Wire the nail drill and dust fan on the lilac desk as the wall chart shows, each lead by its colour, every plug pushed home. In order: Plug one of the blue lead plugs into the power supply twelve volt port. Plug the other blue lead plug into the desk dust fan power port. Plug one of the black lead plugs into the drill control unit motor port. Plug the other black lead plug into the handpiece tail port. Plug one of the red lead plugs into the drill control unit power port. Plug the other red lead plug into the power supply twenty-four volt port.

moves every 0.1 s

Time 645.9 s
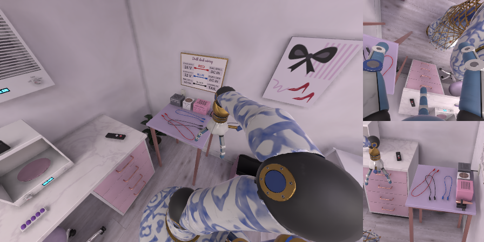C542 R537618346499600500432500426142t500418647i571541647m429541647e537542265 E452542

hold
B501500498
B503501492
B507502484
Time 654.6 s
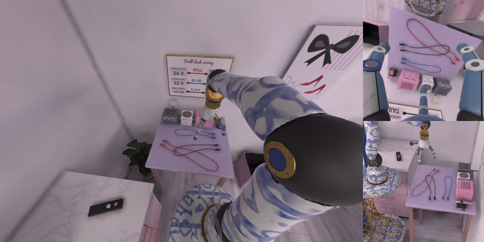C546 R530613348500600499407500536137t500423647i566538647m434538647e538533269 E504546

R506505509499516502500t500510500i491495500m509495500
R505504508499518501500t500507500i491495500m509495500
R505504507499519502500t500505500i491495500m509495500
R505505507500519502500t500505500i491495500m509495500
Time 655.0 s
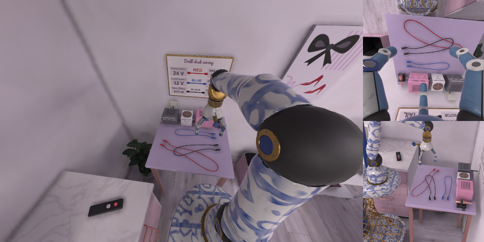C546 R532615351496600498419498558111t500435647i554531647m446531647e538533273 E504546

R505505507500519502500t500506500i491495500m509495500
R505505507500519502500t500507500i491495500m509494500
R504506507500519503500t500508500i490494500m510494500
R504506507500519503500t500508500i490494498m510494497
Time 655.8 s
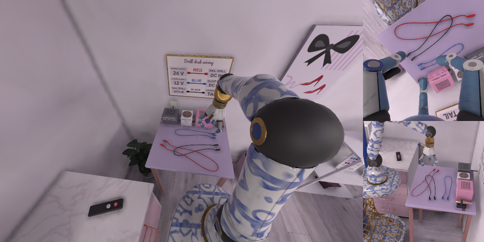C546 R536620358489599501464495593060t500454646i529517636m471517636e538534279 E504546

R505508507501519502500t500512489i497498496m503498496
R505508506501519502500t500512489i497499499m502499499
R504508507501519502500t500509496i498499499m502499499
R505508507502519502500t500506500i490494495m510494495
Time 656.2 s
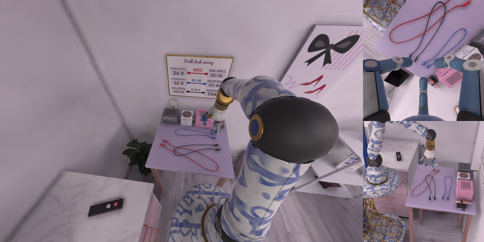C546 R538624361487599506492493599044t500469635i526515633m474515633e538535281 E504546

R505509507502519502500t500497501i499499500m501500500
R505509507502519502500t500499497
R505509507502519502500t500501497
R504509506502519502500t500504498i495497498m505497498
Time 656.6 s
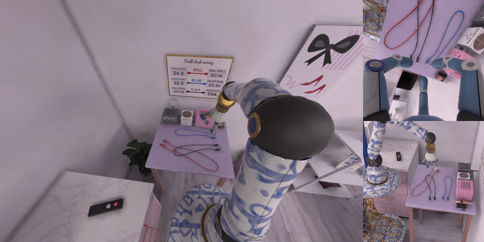C546 R540628364486598512520491598041t500470633i524514633m476514632e539535282 E504546

R504509507502519501500t500499499i501501500m499500500
R504509507502519501500t500500499
R504509506503519501500
R504509506503519501500t500501500
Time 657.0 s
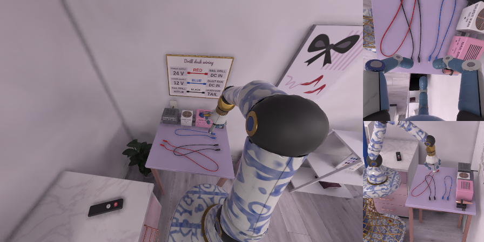C546 R541632367488598518547489587041t500471632i524514632m476514632e538536283 E504546

R504510507503519501500
R505511507503519501500
R505510507503519501500
R504510506503519500500
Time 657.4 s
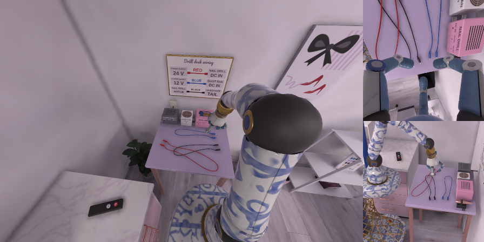C546 R543636370492597525570488570041t500471632i525515632m475514632e537536285 E504546

R503511506503519500500
R503510506503519500500
R504510506503519500500
R504511507503519499500
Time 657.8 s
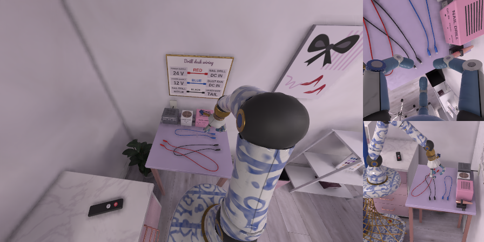C546 R545641373500596529587486547041t500471632i525515632m475514632e535537287 E504546

R503511507503519499500
R503510506503519499500
R503510506502519499500e491504510
R503511506502519499500
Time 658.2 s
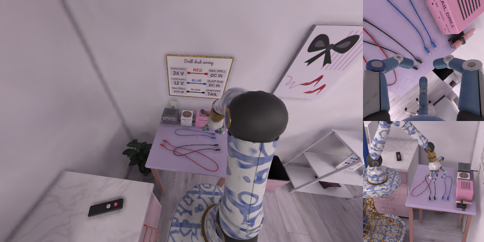C546 R547645376509595531597484520041t500471632i525515632m475514632e531539291 E504546

R504511506503519499500
R503511506503519498500
R502510506503519498500
R502511506502519498500
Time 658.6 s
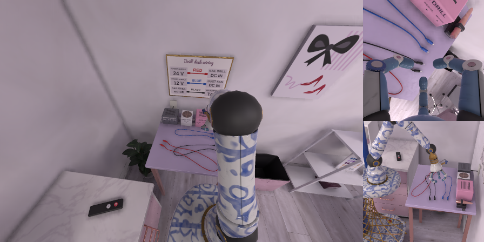C546 R548650379520593530598482492041t500471632i525515632m475514632e524542296 E504546

R503511505502520498500
R503511506502520498500
R503510505502519497500
R502510505502519497500
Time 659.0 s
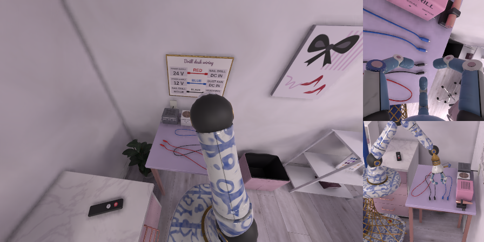C546 R550655381530592525591480463041t500471632i525515632m475514632e515548302 E504546

R502510505502519497500
R502511505501519497500
R502511505501519497500
R502510505502519497500
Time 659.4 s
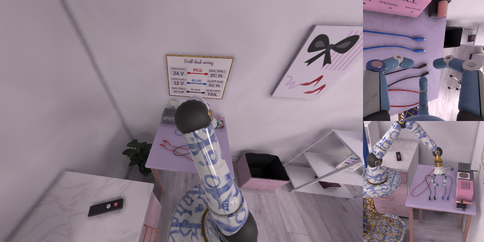C546 R551660383540590517576478439041t500471632i525515632m475514632e505557309 E504546

R502510505501518497500
R502510504501518498500
R502510504501519498500
R502510504500519497500
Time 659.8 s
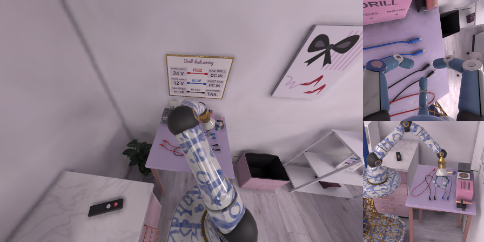C546 R552664384546589506555477420041t500471632i525515632m475514632e500567315 E504546

R502511504500519497500
R502513504500517497500
R502515504500513498500
R502517504500508499500
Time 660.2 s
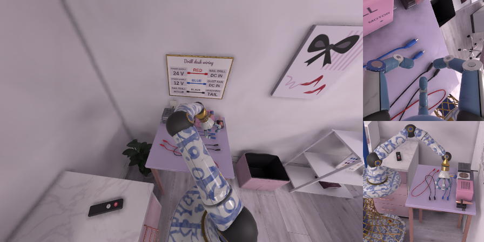C546 R553670386549587494533475409041t500471632i525515632m475514632e498578322 E504546

R502517502
R500511501501501500500
hold
hold
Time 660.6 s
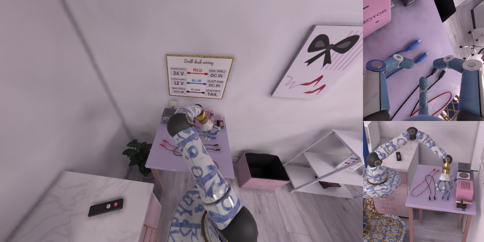C546 R553675386549587492529475408041t500471632i525515632m475514632e498582324 E504546

hold
hold
R501500500500499500500t500503500i498499500m502499500
R502501500499496500500t500506500i496497500m504498500
R502503501499494500500
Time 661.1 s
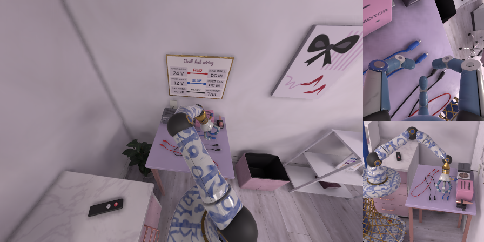C546 R554675386550586494533474409035t500475632i522513633m477513632e498581324 E504546

R503503501500493500500i496497500m504498500
R503504501500492500500t500502500i496498500m504498500
R503504501500492500500t500502500m504498500
R503504501500492500500t500500501i499500500m501500500
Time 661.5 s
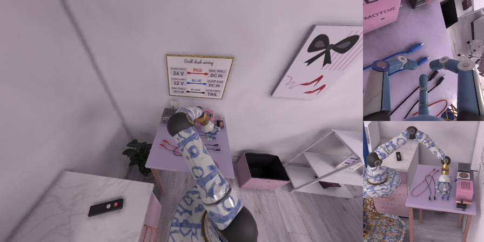C546 R555677387550586499543474413027t500478632i518511632m482511632e498580323 E504546

R503504501500492500500t500501499i497498498m503498499
R503504501500492500500t500501500i499499500m501499500
R503504501500492500500t500501499i498499499m502499499
R502503501501492501500t500504499i495497498m505497498
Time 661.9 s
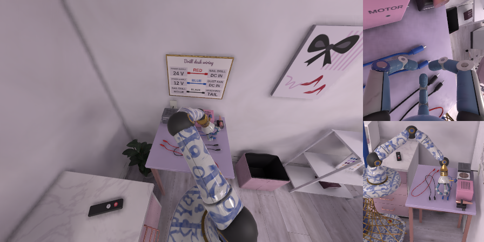C546 R556679388550586505553474419023t500479632i517509632m483510632e499579323 E504546

R502504500501492501500t500501500i499500500m501500500
R503504500500491500500t500500501i502501502m498501502
R503504500500492500500i503502502m497502502
R502504500500493500500m498501501
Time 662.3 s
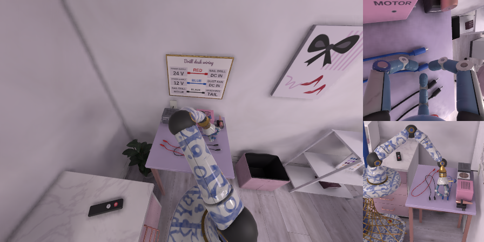C546 R557680388549587511562475426023t500480633i517510633m483510633e500577322 E504546

R502504500500495500500
R501505500
R501505499
R501505498
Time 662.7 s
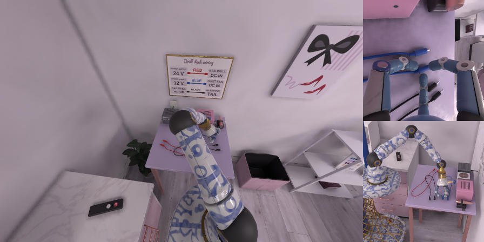C546 R558682388548587513565475428024t500480633i517510633m483510633e500577323 E504546

R501504498
R501503499
R500503499
R500503498
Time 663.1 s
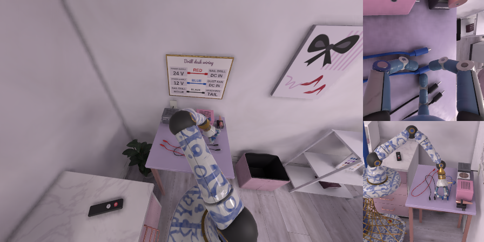C546 R558684387548587513565475428024t500480633i517510633m483510633e500578323 E504546

R500503498
R500504498
R500500500
hold
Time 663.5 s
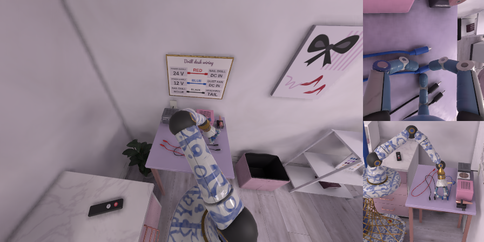C546 R558684387548587513565475428024t500480632i517510633m483510632e500578323 E504546

hold
hold
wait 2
R501499499500506500500
R501499498500512500500
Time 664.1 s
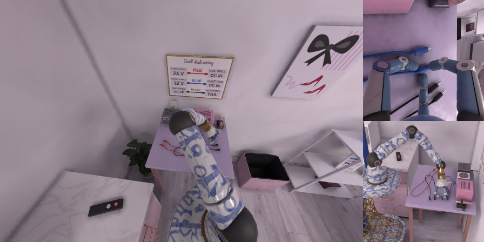C546 R558684387548587511562475426024t500480633i517510633m483510633e500579323 E504546

R500499498500514500500
R499500498500513500500t500503500i498498500m502499500
R500502498500508499500t500505500i496497500m504497500
R501503499t500505500i496497500
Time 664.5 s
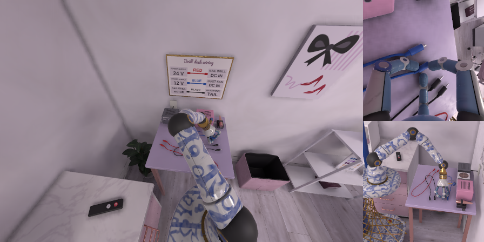C546 R558684386550587503549475416019t500483633i516509633m484509633e498582325 E504546

R500503499t500504500i495498500m504497500
Rt500504500i495498500m504498500
R500503500t500499500i499500500m501500500
Rt500501498i495498497m503498497
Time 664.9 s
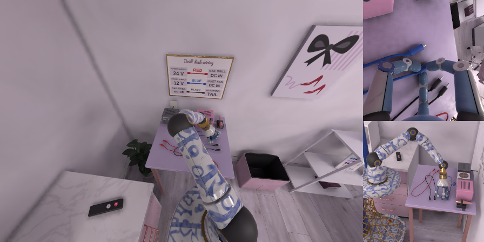C546 R558684386550586503548475416013t500486633i514508633m488507633e498583325 E504546

Ri494497496m504498496
Ri495497497
Rt500502499i497498499m503498498
hold
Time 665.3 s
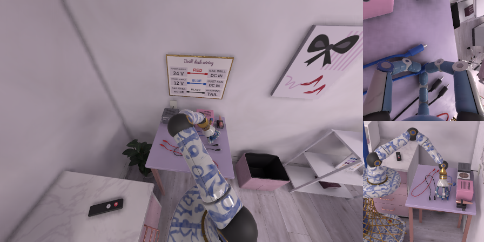C546 R558685386550586503548475416011t500486631i510506630m488507632e498583325 E504546

R500501499i500499501
R498495498
R495488497
R487481497500496499500t500503499i498499500m504496497
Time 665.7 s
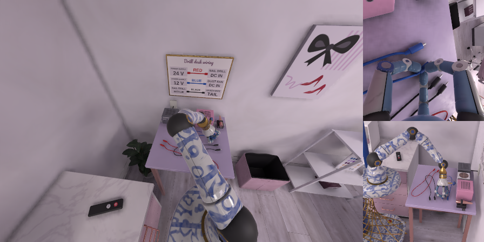C546 R557682385550586503548475416010t500486632i511505631m488507632e498581323 E504546

R479479498500492498500
R474481499500487496500i499500500
R472486500500484495500t500503498i499500500m505495496
R471489501501482495500t500504497i498499499
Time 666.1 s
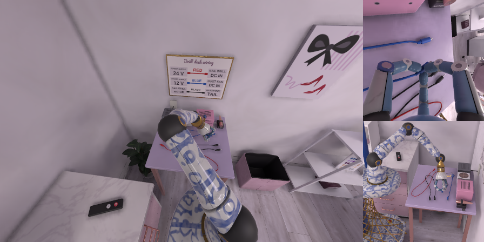C546 R547675385553584513561472426009t500486632i510505631m488507632e490576315 E504546

R470491502502482495500m506494495
R468493503502482495500i499499500
R466494504502481495500
R465496504502481495500
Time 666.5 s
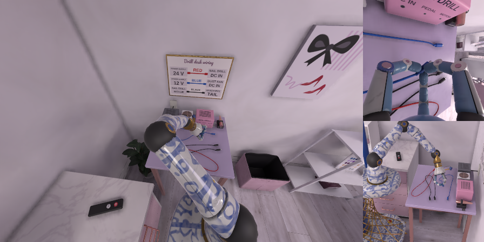C546 R533671387553579530577469444009t500486632i509505631m488507632e482574305 E504546

R464497505503481496500
R463498506504482496500
R463498507504482496500i500501501m505493495
R464499508504481496500
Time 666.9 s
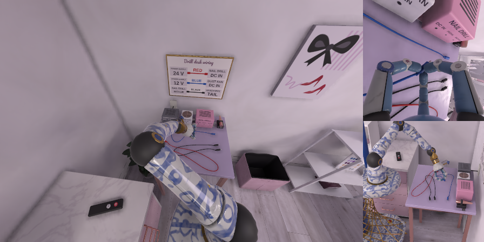C546 R517670390548574547587466465009t500486632i509505631m488507632e475575296 E504546

R465501509504481497500
R466502510504481497500
R466503510505481498500
R468503511505481498500t500506496i499499500m507492494
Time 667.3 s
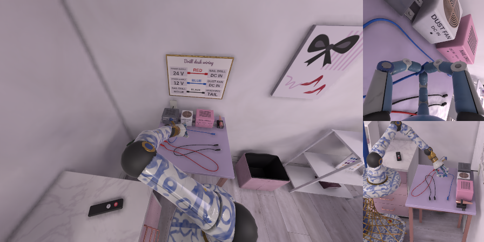C546 R502671394535569563592464488009t500486632i509505631m488506632e470579290 E504546

R470504512505481498500t500507496i498498499m508492493
R472506514505481499500
R472507516505482499500t500507495m508491492
R474509521504486499500
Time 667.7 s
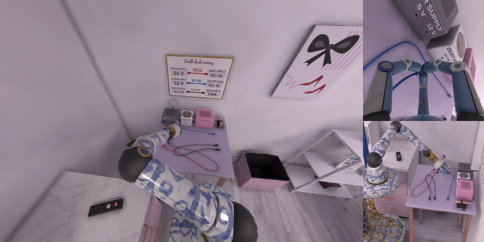C546 R489673400518563575591461511008t500487632i509505631m488506632e467584289 E504546

R478511525503490500500i499499500
R487511524502494501500
R495508518
R499504510
